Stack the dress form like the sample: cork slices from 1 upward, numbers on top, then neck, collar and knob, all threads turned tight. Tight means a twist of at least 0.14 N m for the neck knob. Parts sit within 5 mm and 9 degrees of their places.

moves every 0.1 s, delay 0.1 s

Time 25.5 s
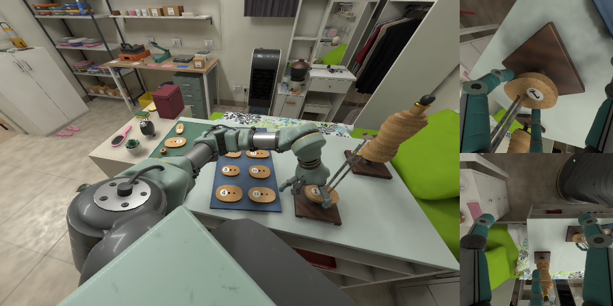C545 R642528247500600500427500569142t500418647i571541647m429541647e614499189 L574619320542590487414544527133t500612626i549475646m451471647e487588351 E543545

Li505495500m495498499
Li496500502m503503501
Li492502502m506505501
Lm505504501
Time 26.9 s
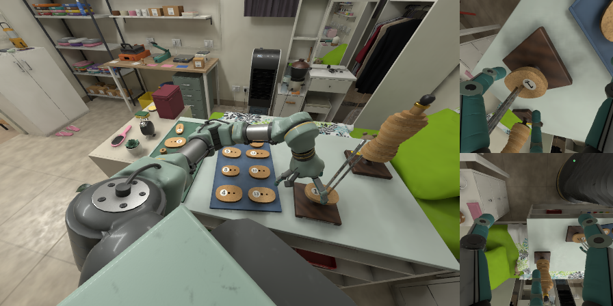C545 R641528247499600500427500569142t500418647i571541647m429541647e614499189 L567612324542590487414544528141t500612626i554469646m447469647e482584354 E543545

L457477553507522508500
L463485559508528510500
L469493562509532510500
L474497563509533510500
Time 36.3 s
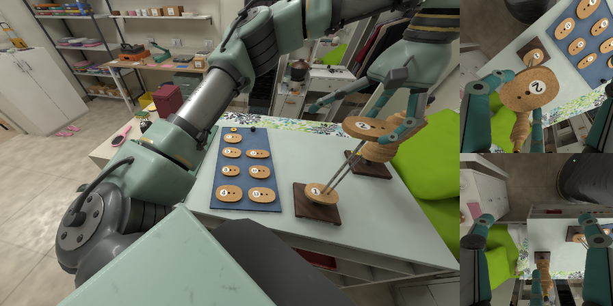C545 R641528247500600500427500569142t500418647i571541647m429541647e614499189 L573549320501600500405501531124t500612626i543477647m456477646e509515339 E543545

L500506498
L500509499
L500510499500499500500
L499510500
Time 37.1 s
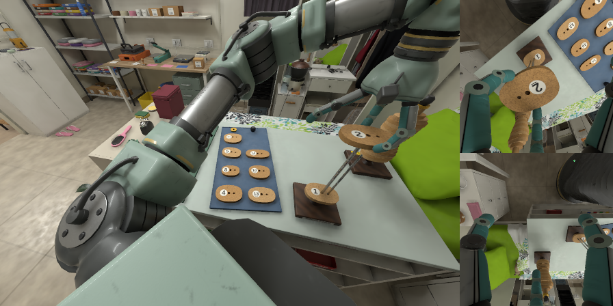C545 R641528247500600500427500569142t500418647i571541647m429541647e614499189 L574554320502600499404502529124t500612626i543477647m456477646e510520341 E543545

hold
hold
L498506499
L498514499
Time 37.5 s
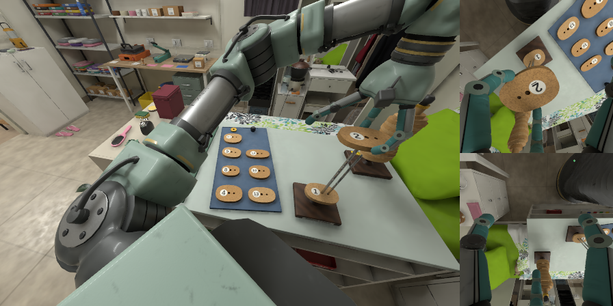C545 R641528247500600500427500569142t500418647i571541647m429541647e614499189 L574555320502600499404502529124t500612626i543477647m456477646e510521341 E543545

L498522499
L499523500
L499520500
L498516500
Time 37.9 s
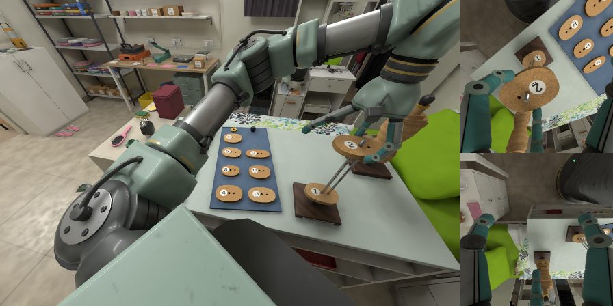C545 R641528247500600500427500569142t500418647i571541647m429541647e614499189 L574563320502600499404502529124t500612626i543477647m456477646e510526343 E543545

hold
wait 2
L499499500
hold
hold
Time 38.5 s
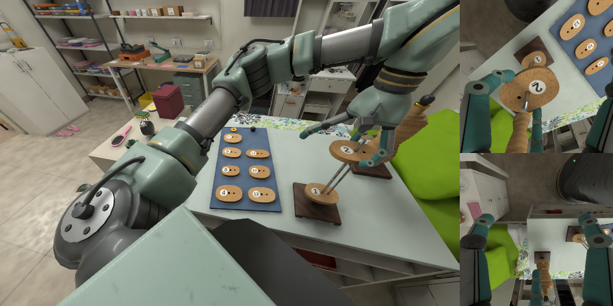C545 R641528247500600500427500569142t500418647i571541647m429541647e614499189 L574566320502600499404502529124t500612626i543477647m456477646e510530344 E543545

hold
L497506500498500495500
L497513500497500489500
L496520501495500483500
L496522501494500481500
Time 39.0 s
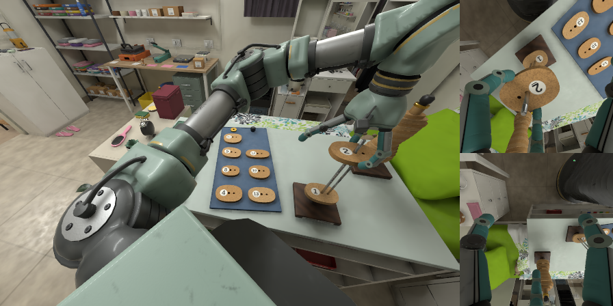C545 R641529247499600500427500569142t500418647i571541647m429541647e614499189 L574569320507600497405507529124t500612626i543477647m456477646e509534347 E543545

L496524501493500479500
L496525500494500480500
L497527500495500483500
L498532499497500488500
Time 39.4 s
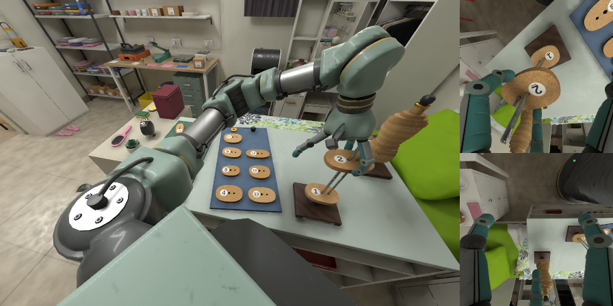C545 R641528247500600500427500569142t500418647i571541647m429541647e614499189 L574577320531595490410532528124t500612626i543477647m456477646e500553353 E543545

L499540499498500494500
L499547499
L499551500
L499552500
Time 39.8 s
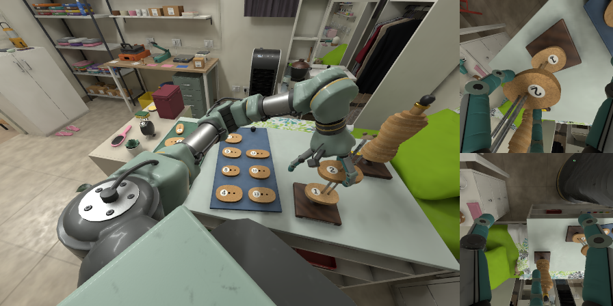C545 R642528247500600500427500569142t500418647i571541647m429541647e614499189 L574590320541591487413543526124t500612626i543477647m456477646e494568355 E543545

L499553500
L499550499
L498538499
L498523500
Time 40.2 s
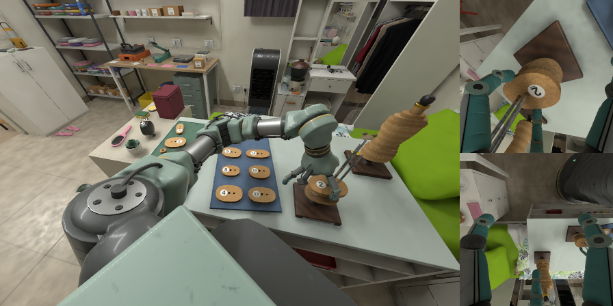C545 R642528247500600500427500569142t500418647i571541647m429541647e614499189 L574609320540591487413542526124t500612626i543477647m456477646e490581353 E543545

L499510500
hold
hold
hold
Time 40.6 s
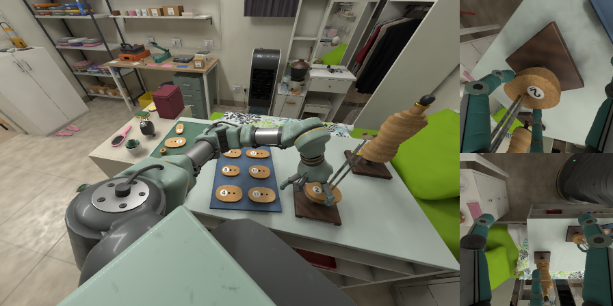C545 R641528247500600500427500569142t500418647i571541647m429541647e614499189 L574616320540591487413542526124t500612626i543477647m456477646e488585352 E543545

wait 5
Li514492500m486492500
hold
Li517491499m483490499
Li512494499m488494499
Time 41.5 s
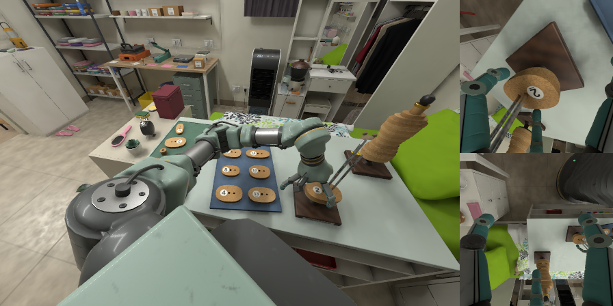C545 R641528247500600500427500569142t500418647i571541647m429541647e614499189 L574616320540591487413542526139t500612626i553471647m446470647e489585352 E543545

Li506495501m494496501
L499498499i504496501m497497501
Li504496501m497497501
Li506496500m495496500
L499499500i506496499m495496500
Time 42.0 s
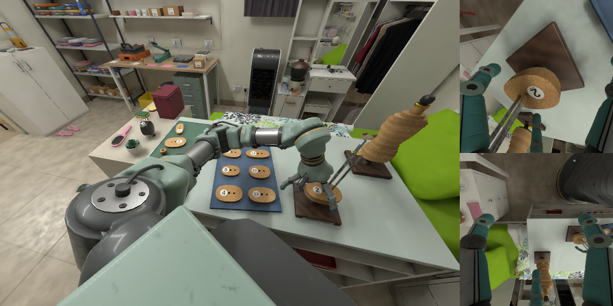C545 R641528247500600500427500569142t500418647i571541647m429541647e614499189 L574616320540591487413542526142t500612626i563464648m437464647e489585352 E543545

Lm496497499
hold
hold
L495494501
L490489503m499500500
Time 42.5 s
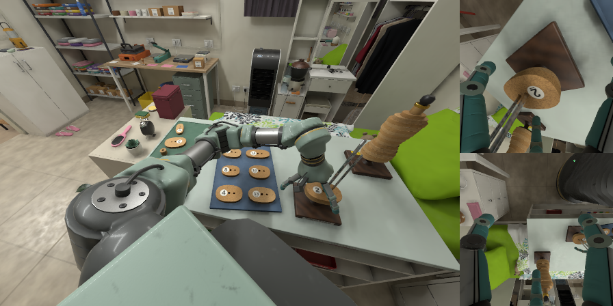C545 R641528247500600500427500569142t500418647i571541647m429541647e614499189 L574616320540591487413542526142t500612626i569460647m431460646e489585352 E543545

L479479508
L467473513
L453470522501502500500
L443473529502504501500
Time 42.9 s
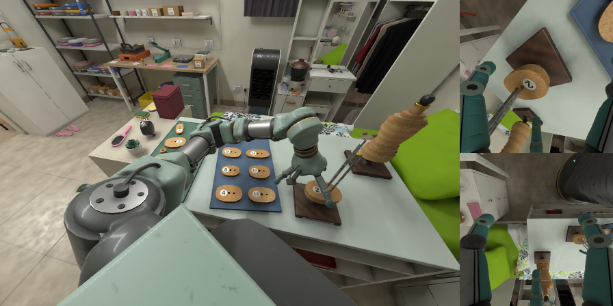C545 R641529247499600500427500569142t500418647i571541647m429541647e614499189 L566609323541591487413542526142t500612626i569460647m430460646e484582354 E543545

L437479536503509502500
L435484539505513503500
L434490542507517504500
L434494542508519504500
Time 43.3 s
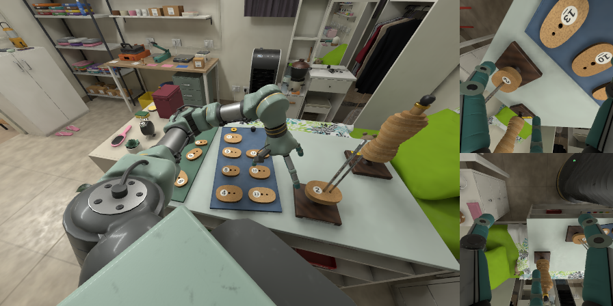C545 R642528247500600500427500569142t500418647i571541647m429541647e614499189 L545602336537592487416539538142t500612626i569460647m430460646e463575359 E543545

L435497542508520505500
L435499542507521505500
L435501542507521505500
L434502542507521505500
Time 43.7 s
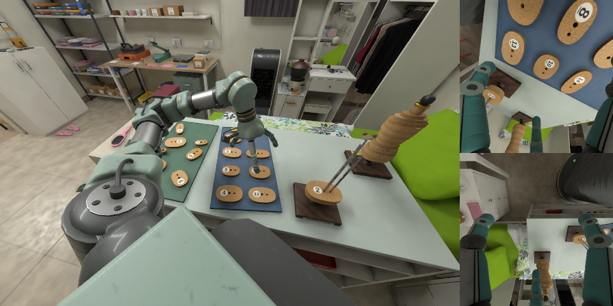C545 R642528247500600500427500569142t500418647i571541647m429541647e615499189 L521601351529595488427530561142t500612626i569460647m430460646e440566358 E543545

L434504541507521505500
L434504541507522505500
L434505540507522505500
L434505540507522505500
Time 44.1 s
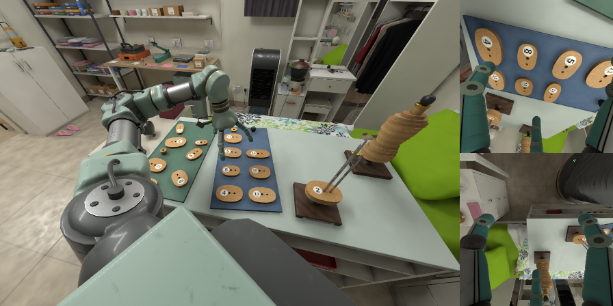C545 R642528247500600500427500569142t500418647i571541647m429541647e615499189 L498603367521597489444521580142t500612626i569460647m430460646e422560352 E543545

L434505539506522505500
L434505539506522505500
L434506539506523505500
L434507539506523506500
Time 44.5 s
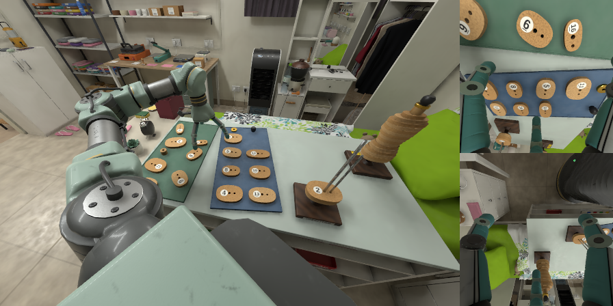C545 R642528247500600500427500569142t500418647i571541647m429541647e615499189 L474605381513599492467512593142t500612626i569460647m430460646e411556346 E543545

L434508538506523506500
L434508539505522506500
L436510539504520505500
L438513539503517505500
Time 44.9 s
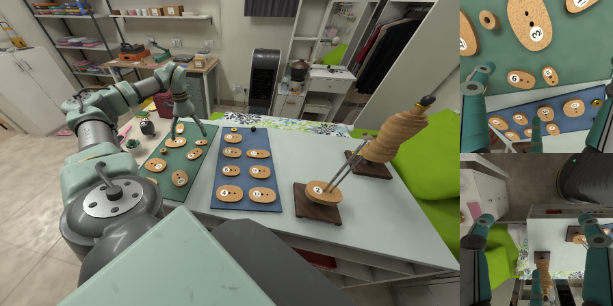C545 R642528247500600500427500569142t500418647i571541647m429541647e615499189 L450609396504600495493505600142t500612626i569460647m430460646e406555342 E543545

L447517534503511504500
L458520529502507502500
L473519519
L486516510
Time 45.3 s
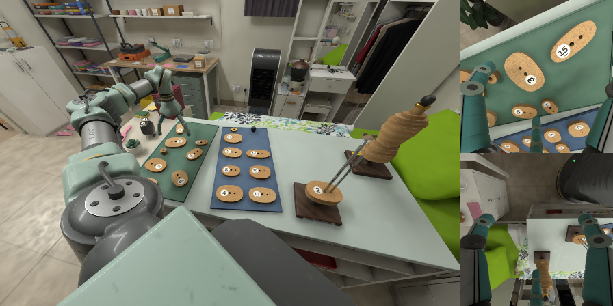C545 R642528247500600500427500569142t500418647i571541647m429541647e615499189 L432615408501600497506503600142t500612626i569460647m430460646e408556343 E543545

L495509503501500501500
hold
hold
hold
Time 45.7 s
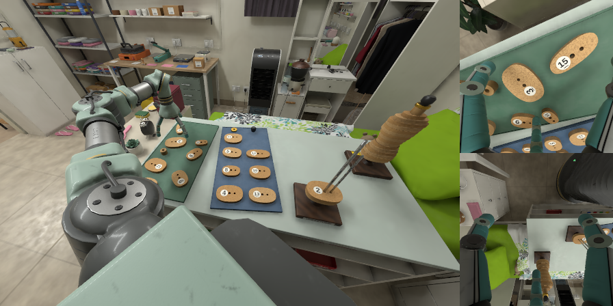C545 R642528247500600500427500569142t500418647i571541647m429541647e615499189 L430619410500600497506503600142t500612626i569460647m430460646e409557344 E543545

L500498499
L500499499
L501507499
L502516498501500500500
L502523498
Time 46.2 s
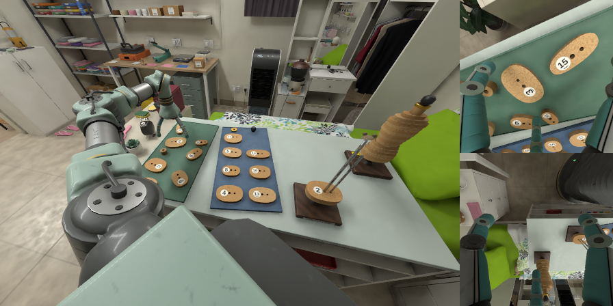C545 R642528247500600500427500569142t500418647i571541647m429541647e615499189 L430621411500600498506502600142t500612626i569460647m430460646e409557344 E543545

L501523498
L500519499
L500512499
L500505499
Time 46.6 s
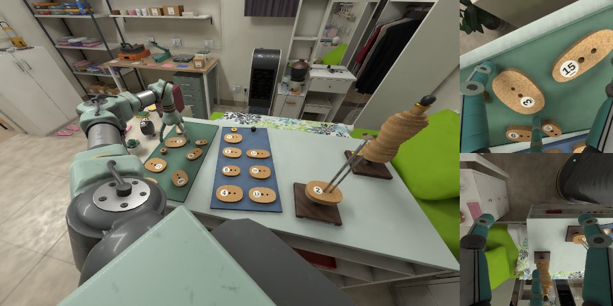C545 R642528247500600500427500569142t500418647i571541647m429541647e615499189 L430629410500600498506502600142t500612626i569460647m430460646e410559344 E543545

L500501498
hold
hold
hold
hold
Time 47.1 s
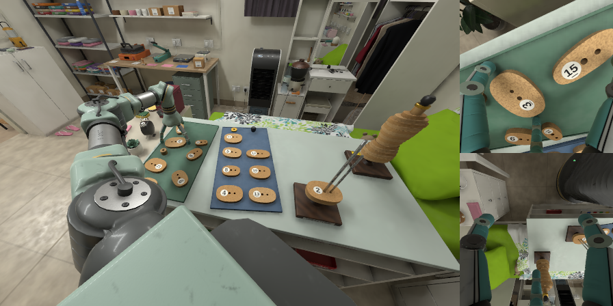C545 R642528247500600500427500569142t500418647i571541647m429541647e615499189 L430630410500600498506502600142t500612626i569460647m430460646e410560344 E543545

hold
L501497498
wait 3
Li496502500m505502500
Li494503501m506503501
Li494504501m507504501
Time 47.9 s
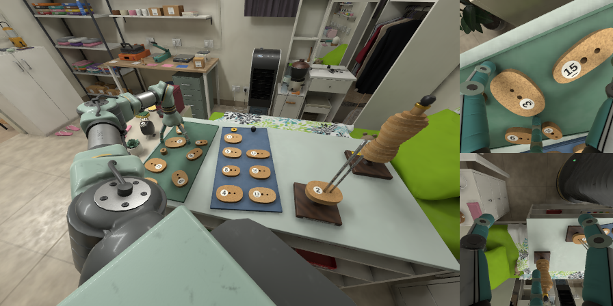C545 R642528247500600500427500569142t500418647i571541647m429541647e615499189 L430630410500600498506502600142t500612626i568461647m431461647e410560344 E543545

Li493504500m507504500
Li494504500m507504500
Li494504500m507504500
Li493504499m508504499
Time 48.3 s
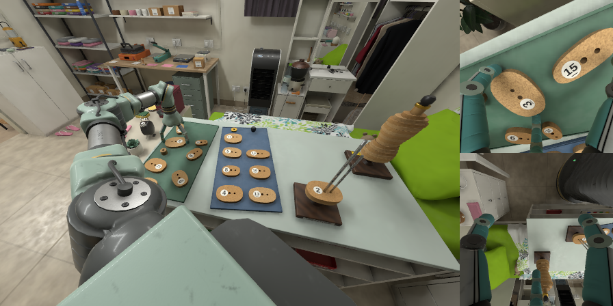C545 R642528247500600500427500569142t500418647i571541647m429541647e615499189 L430630410500600498506502600142t500612626i561465647m439465647e410560344 E543545

Li491503500m510504500
Lm512504500
Lm517504500
Lm521504501
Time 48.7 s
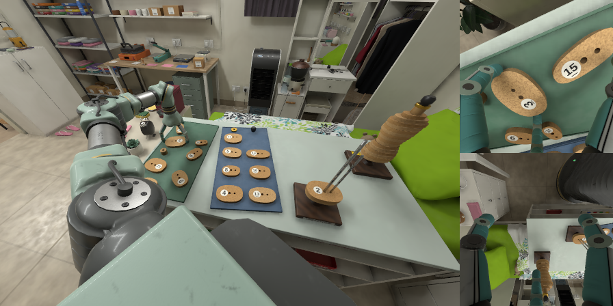C545 R642528247500600500427500569142t500418647i571541647m429541647e615499189 L430630410500600498506502600142t500612626i561468646m441468646e410560344 E543545

Lm524504500
hold
L500497498
L501492498
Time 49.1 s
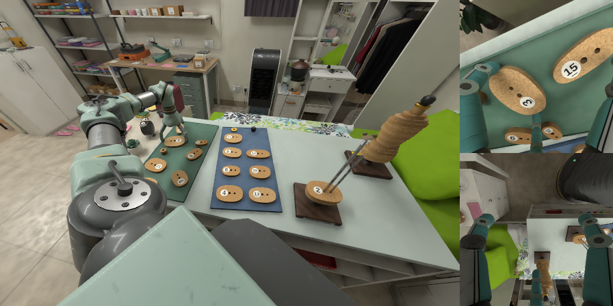C545 R642528247500600500427500569142t500418647i571541647m429541647e615499189 L430630410500600498506502600142t500612626i566467645m447470646e410560344 E543545

L502484498
L506470495501501500500
L513458491500503500500
L526449484500508500500
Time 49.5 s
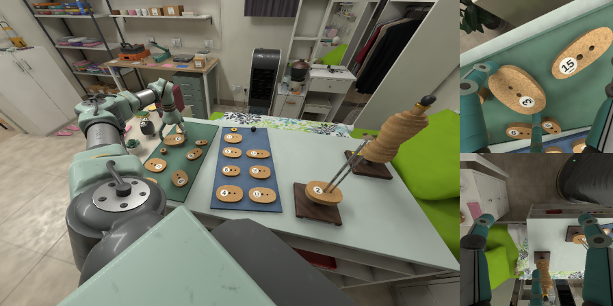C545 R642528247500600500427500569142t500418647i571541647m429541647e615499189 L431625410500600498507502600142t500612626i567467644m448470646e409559344 E543545

L540446477500514500500
L552450472500523500500
L559455468500531500500
L564461466499537500500
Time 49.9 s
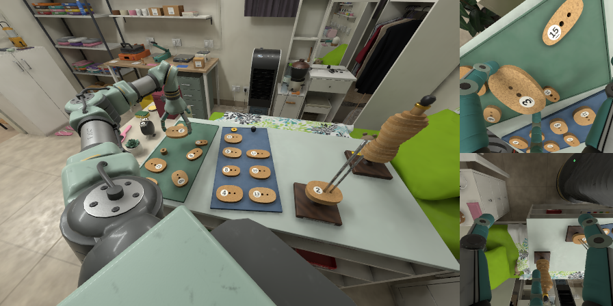C545 R642528247500600500427500569142t500418647i571541647m429541647e615499189 L443608403499600499522501598142t500612626i567467644m448470646e408555343 E543545

L565464464499540500500
L564465463499541500500
L563466462500542499500
L563465460500542499500e535484518
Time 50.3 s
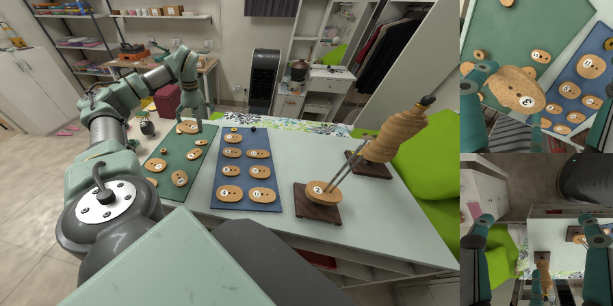C545 R642528247500600500427500569142t500418647i571541647m429541647e615499189 L466595391499600499564502577142t500612626i567467644m448470646e414553348 E543545

L562466459499542500500e537479518
L561464458499543500500e543475518
L560464458499543500500e545473516
L559464457500544500500e550472514
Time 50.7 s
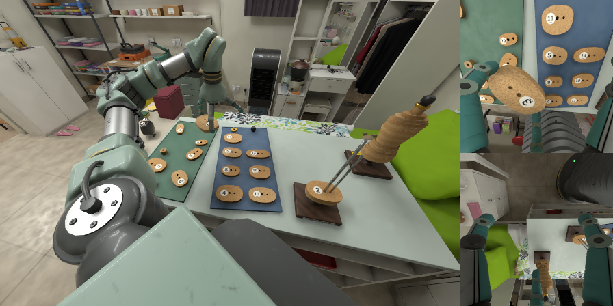C545 R642528247500600500427500569142t500418647i571541647m429541647e615499189 L488583377498600500594502534142t500612626i567467644m448470646e427547354 E543545

L558464456500544500500
L557463455500545500500
L556462455499546499500
L555462455499546499500
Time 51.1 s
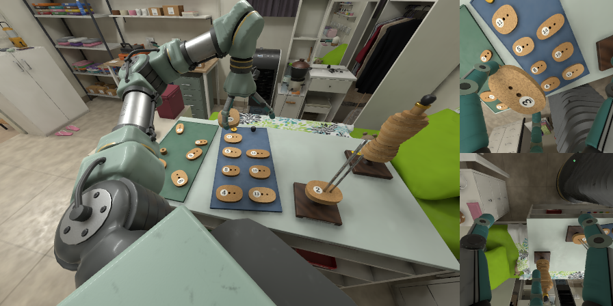C545 R642528247500600500427500569142t500418647i571541647m429541647e614499189 L509570362498600501598502479142t500612626i567467644m448470646e444536358 E543545

L554463455499547499500
L552464455500547500500
L551464457500547500500e558468486
L550466458500547500500
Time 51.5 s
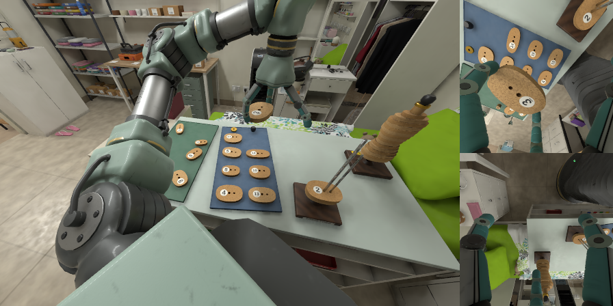C545 R642528247500600500427500569142t500418647i571541647m429541647e614499189 L529557346499600501570502429142t500612626i567467644m448470646e465523356 E543545

L549468459499547499500
L549472459500547499500
L550477460500547499500
L554485459500544500500
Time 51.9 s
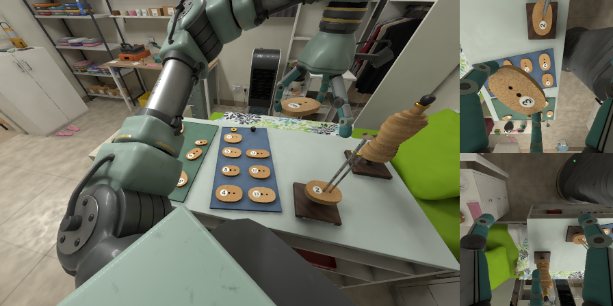C545 R641528247500600500427500569142t500418647i571541647m429541647e614499189 L547546331499600501519501402142t500612626i567467644m448470646e484512349 E543545

L556493458500539499500e558491467
L552505461500528499500
L543513467500517499500
L529516478
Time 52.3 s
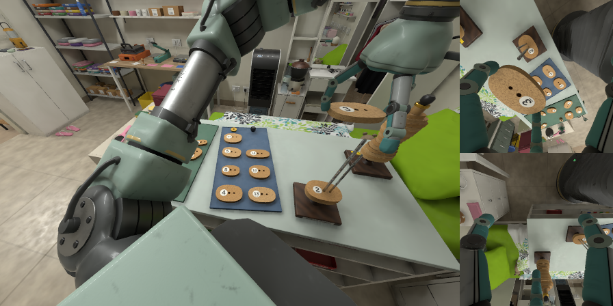C545 R642528247500600500427500569142t500418647i571541647m429541647e614499189 L566543316500600501471501404142t500612626i567467644m448470646e503506337 E543545

L517513486
L507507494500501499500
L501502497
L499499499
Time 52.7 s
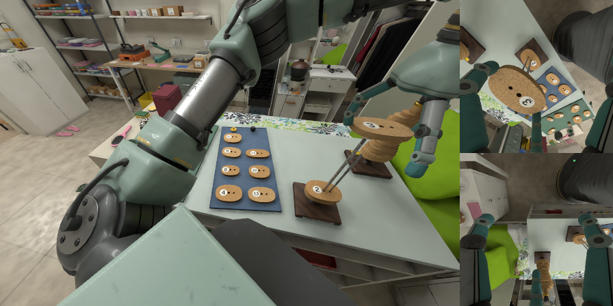C545 R641528247500600500427500569142t500418647i571541647m429541647e614499189 L575548310500600502465501407142t500612626i567467644m448470646e512509333 E543545

hold
hold
hold
hold
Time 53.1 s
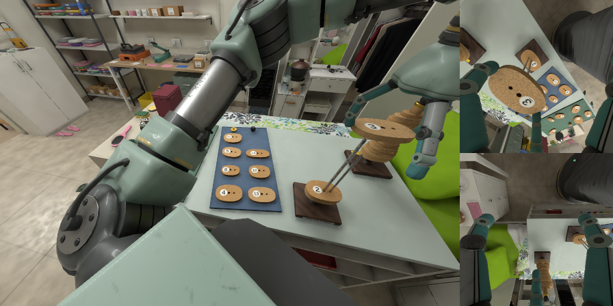C545 R641528247500600500427500569142t500418647i571541647m429541647e614499189 L575548310500600502464502407142t500612626i567467644m448470646e512509333 E543545

L497499501
L496499501
L496499501
hold
hold
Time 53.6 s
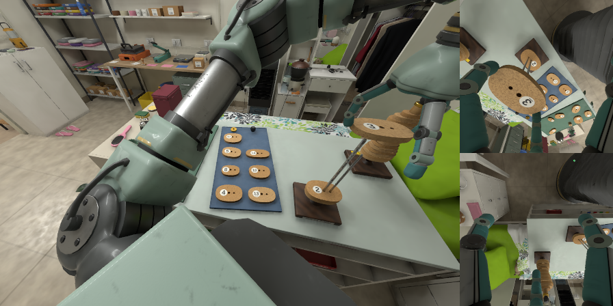C545 R641528247500600500427500569142t500418647i571541647m429541647e614499189 L575548310500600502464502407142t500612626i567467644m448470646e511509333 E543545

hold
L495505502504501499500
L492510504507502498500
L492514504507502498500
L494512503
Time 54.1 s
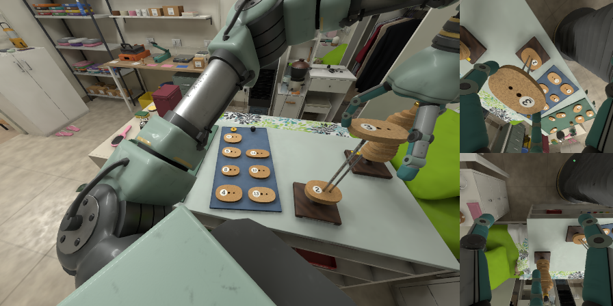C545 R641528247499600500427500569142t500418647i571541647m429541647e614499189 L574550311501600505463505407142t500612626i567467644m448470646e510510334 E543545

L497511501
L498510500
L499508500
L498506500
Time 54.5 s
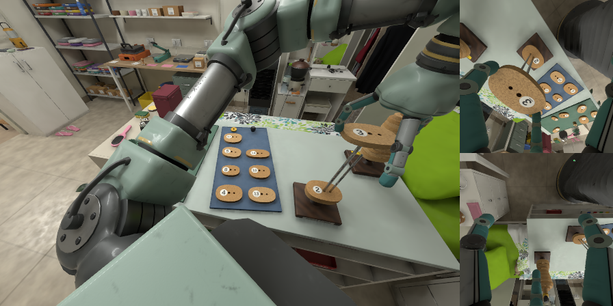C545 R641528247500600500427500569142t500418647i571541647m429541647e614499189 L573554312502600509462509408142t500612626i567467644m448470646e510512336 E543545

hold
hold
hold
L499506499
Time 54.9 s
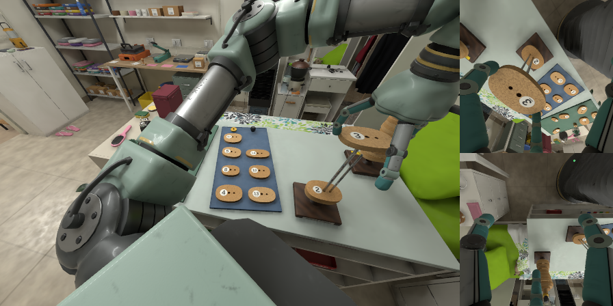C545 R641528247500600500427500569142t500418647i571541647m429541647e614499189 L573556312502600509462509408142t500612626i567467644m448470646e510513337 E543545

L499514499
L499522500e505520508
L498523500e504521508
L498520500e504519507
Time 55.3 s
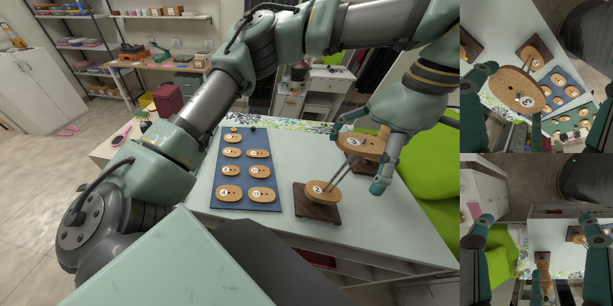C545 R641528247500600500427500569142t500418647i571541647m429541647e614499189 L573562312502600509462509408142t500612626i567466644m448470646e511517339 E543545

L498516499
L498508500
hold
L498500500
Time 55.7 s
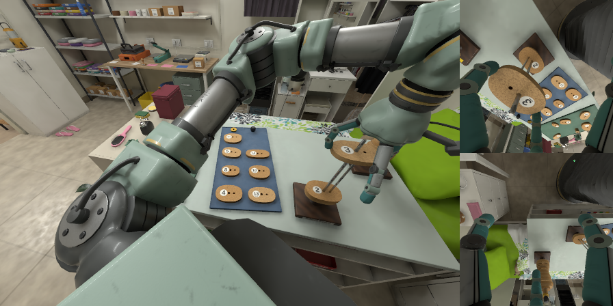C545 R641528247500600500427500569142t500418647i571541647m429541647e614499189 L573567312502600508462509408142t500612626i567466644m448470646e512522341 E543545

hold
hold
L499505499502501499500
L498512499505501498500
L498522499510500496500
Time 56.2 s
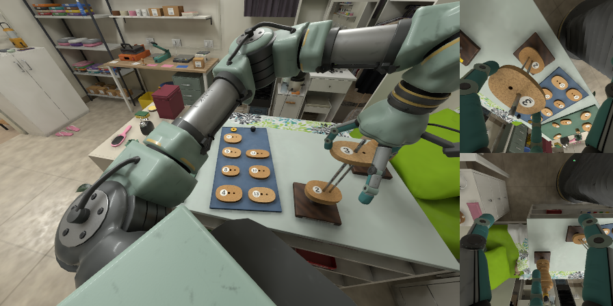C545 R641528247500600500427500569142t500418647i571541647m429541647e614499189 L573569312503599510462510408142t500612626i567466644m448470646e511523341 E543545

L498528499512500495500
L498537498512500494500
L498544499510500495500
L498549499507500497500e508534505
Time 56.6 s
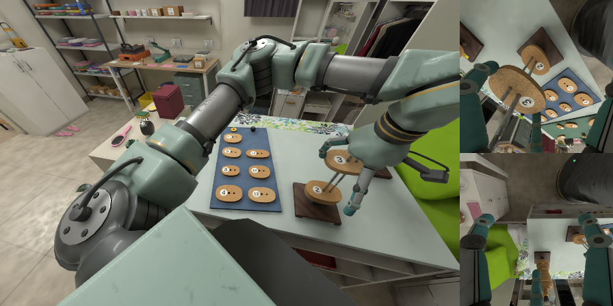C545 R641528247500600500427500569142t500418647i571541647m429541647e614499189 L573580312509597523463525411142t500612626i567466644m448470646e513526342 E543545

L498552500
L499552500
L499551500
L498544499
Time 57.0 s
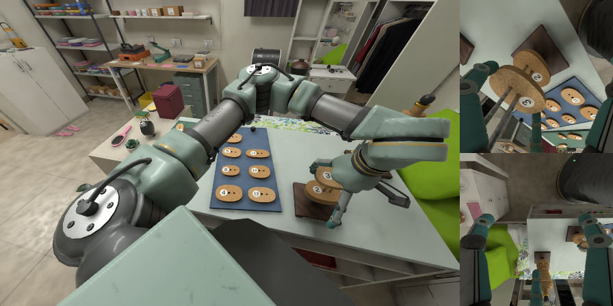C545 R641528247499600500427500569142t500418647i571541647m429541647e614499189 L573598312510596528463530412142t500612626i567467644m448470646e515538343 E543545

L498536499
L499525500
L499517500e501519501
L499509500e501512500
